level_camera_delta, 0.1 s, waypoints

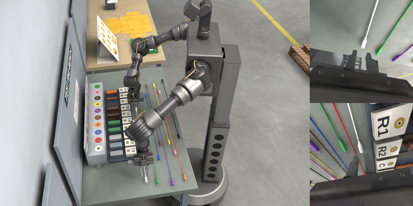R -160 1434 1528, -3 96 28, -99 1 -14, 18. L -80 1433 944, 6 90 -43, 99 0 14, 26. Base. Camera 1494, -1 68 73, 100 2 0

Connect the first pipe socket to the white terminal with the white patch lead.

R501503501499500501500 L500502500500500500500 B500500500
